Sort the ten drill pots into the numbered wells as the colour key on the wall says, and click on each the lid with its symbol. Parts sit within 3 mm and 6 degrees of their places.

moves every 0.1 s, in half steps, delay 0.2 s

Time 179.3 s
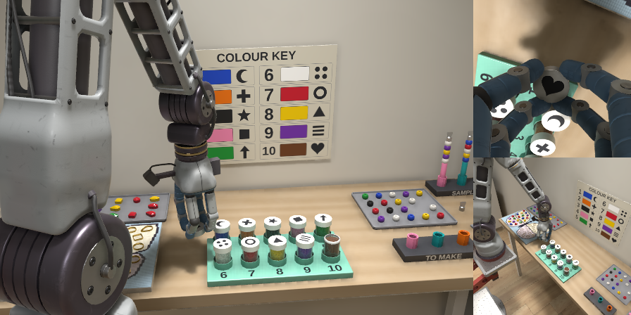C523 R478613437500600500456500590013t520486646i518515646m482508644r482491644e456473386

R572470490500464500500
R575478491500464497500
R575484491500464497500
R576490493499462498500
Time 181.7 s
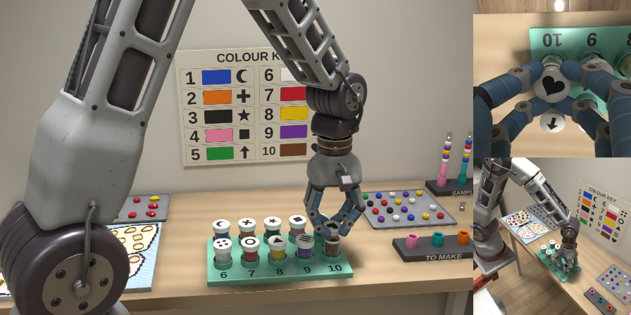C523 R541611430503600496400503494013t519486646i518515646m482508645r482491644e485482390

R500514503484502492500i502476488m502489496r502512495
R501518502i502476488m502490496r502512495
R500518500i502476488m502490495r502512494
R500516500i502476488m502489495r502512494
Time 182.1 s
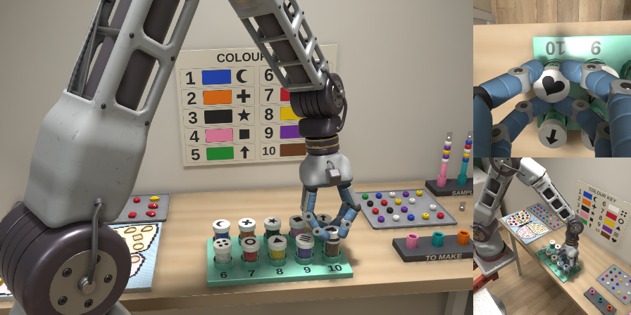C523 R541614430511598481401510494013t519486646i518515646m482508645r482492645e485484397

R500510500t498516492i502476488m502489495r502512494
Ri502476488m502490495r502512495
Ri502476488m502490496r502512495
Ri502476488m502490496r502512495
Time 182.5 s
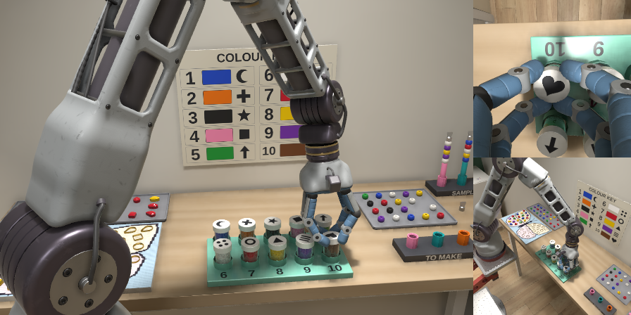C523 R541617430511598481401510494013t519486646i518515646m482508645r482492645e487486398

R500502500i502476488m502490496r502512495
R500510500i502476488m502489496r502512495
R499518498i502475488m502489495r502512495
R499524498i502476488m502490496r502512495
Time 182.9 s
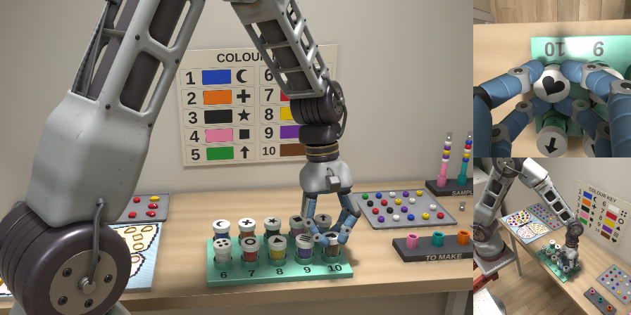C523 R541617430511598481401510494013t519486646i518515646m482508645r482492645e487486398

R499526498i502476488m502491496r502511495
R499524498t499516494i500479491m500486493r500516492
hold
hold
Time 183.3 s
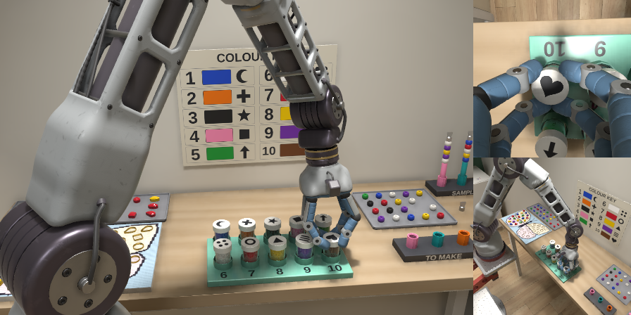C523 R541619430511598482401510494013t519484646i518514645m482506643r482492644e488486399

R499508498t499512495i500484494m500491496r500511495
R499498498t499504499i500494499m500497499r500504499
R499496498499500498500t500499500i500499500m500501500r500500501
R502496499i500500499r500500499
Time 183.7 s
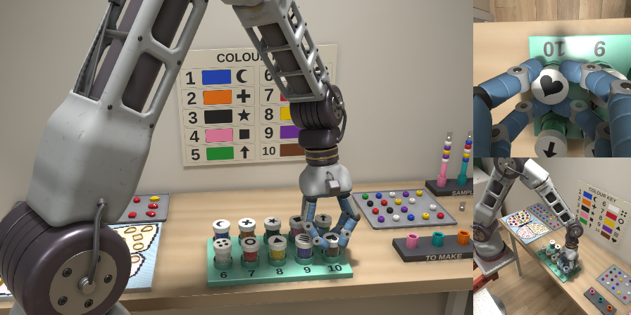C523 R541619430511598481401510494014t520485647i518514645m482505642r482492643e488486399

R500496500t499499499r500500499
R500496500i500500499m500501500r500499499
Rt499498499i500501499m500503500r500497500
Rt499495500i500505500m500511502r500491502
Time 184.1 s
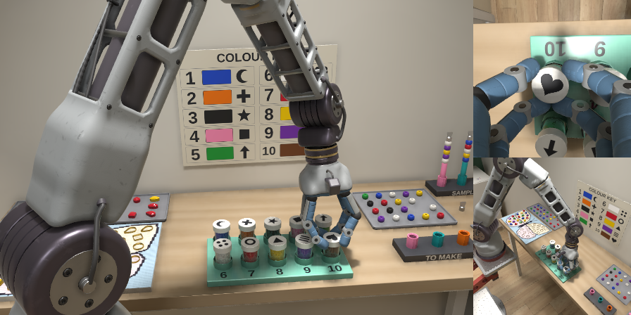C523 R541618430511597481401510493019t520482647i518517646m482507643r482490644e487486399

Rt499495499i500507500m500516503r500487502
Rt498495500i500507501m500517504r500485503
Rt499499500i500503501m500508502r500493502
R501490504t500498501i500504501m500506501r500495501
